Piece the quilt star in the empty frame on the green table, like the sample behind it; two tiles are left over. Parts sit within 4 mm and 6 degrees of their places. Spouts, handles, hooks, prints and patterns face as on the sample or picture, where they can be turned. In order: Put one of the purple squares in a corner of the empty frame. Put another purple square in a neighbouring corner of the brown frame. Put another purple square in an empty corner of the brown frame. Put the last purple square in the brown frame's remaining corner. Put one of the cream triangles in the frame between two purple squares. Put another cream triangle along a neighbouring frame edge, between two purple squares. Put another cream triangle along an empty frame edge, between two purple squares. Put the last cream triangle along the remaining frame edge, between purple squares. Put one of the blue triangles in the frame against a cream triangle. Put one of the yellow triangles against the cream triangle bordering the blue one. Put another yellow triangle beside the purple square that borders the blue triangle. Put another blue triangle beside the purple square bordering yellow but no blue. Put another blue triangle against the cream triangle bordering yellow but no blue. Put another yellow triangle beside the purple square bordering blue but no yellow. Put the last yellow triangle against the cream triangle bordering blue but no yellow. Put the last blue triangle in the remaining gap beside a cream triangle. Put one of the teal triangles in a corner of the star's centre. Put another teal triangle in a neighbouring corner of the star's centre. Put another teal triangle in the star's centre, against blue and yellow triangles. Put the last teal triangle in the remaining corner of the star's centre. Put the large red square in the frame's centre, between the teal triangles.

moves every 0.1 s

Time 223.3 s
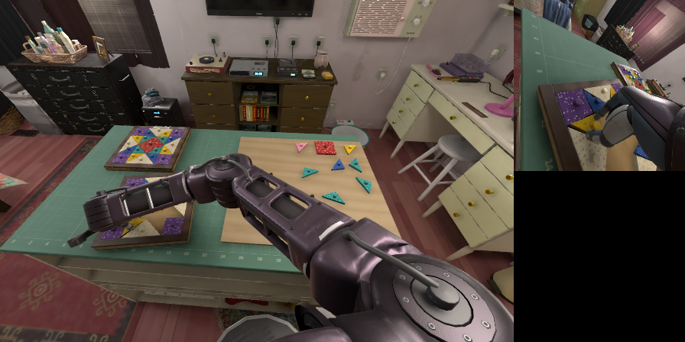C548 R410629326500600501441499581016t512518605i513556607m506536561r492534554l482533549e490573320 E472548

R506485505499501500500t500496500i499520495m500500501r500500501
R517479514498503501500t500502500i500504499r500500501e515478517
R530480524498506502500t500503500i500494501e525477523
R540485532498507503500i500491502e537478526
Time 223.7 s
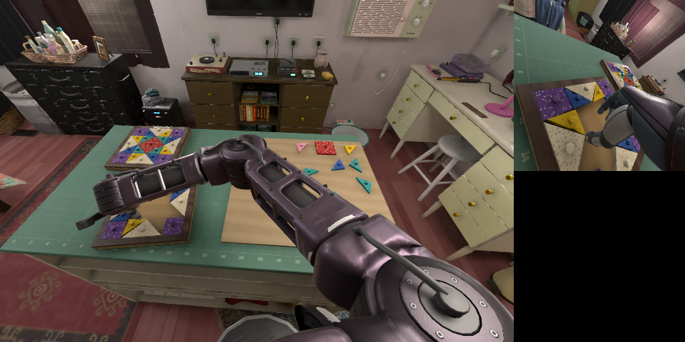C548 R418621332498600499446500584020t512518605i512564605m506536562r492534555l482533550e497567326 E472548

R545491536498508503500i500494501e542482524
R547496537497508503500e544489520
R547499536497509504500e546494516
R548501537498509504500
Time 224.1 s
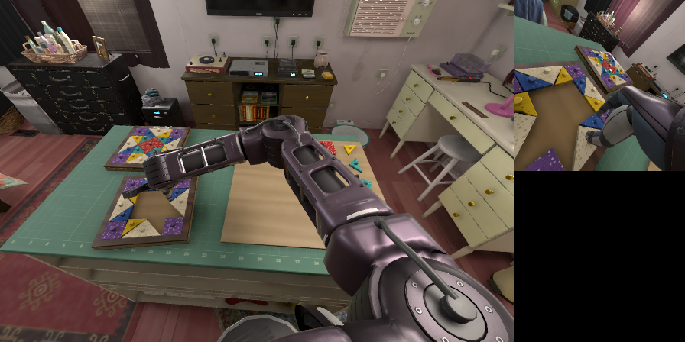C548 R437619347491600496457500590017t512518605i512560605m506536562r492534555l482533550e516562335 E472548

R548501536498509503500
R548501535498509503500
R548501535498510504500e545499502
R548502535499510504500e544501499
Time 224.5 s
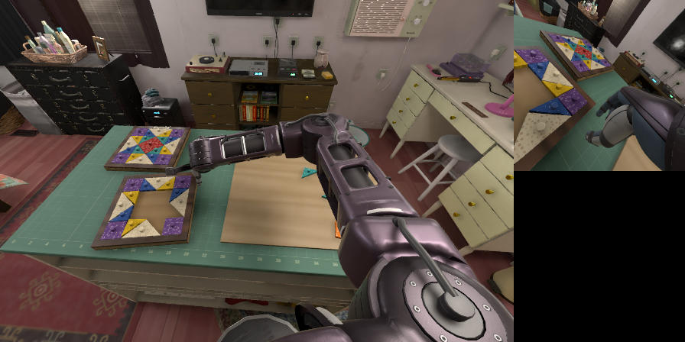C548 R457619361485599495470500595017t512518605i512560605m506536562r492534555l482533550e535562337 E472548

R549502534499511504500
R549502533499512504500
R550501532499512504500
R551501531499512504500
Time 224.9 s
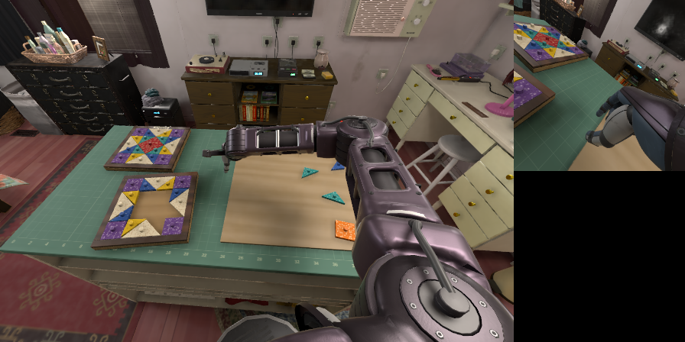C548 R475619373480598497484500599017t512518605i512560605m506536562r492534555l482533550e552563335 E472548

R551501530499513504500e533495491
R552502530499514504500e531494490
R552502529500514504500e529495489
R553502527500515504500
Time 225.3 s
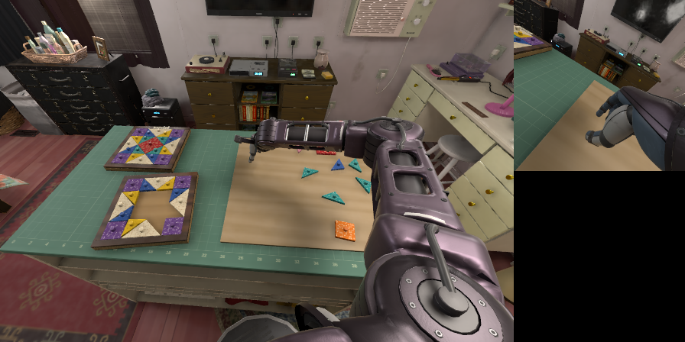C548 R496619385473596500503500600017t512518605i512560605m506536562r492534555l482533550e566561331 E472548

R553502525500515503500
R554502524501516503500
R555501524501516504500
R556502522501517504500
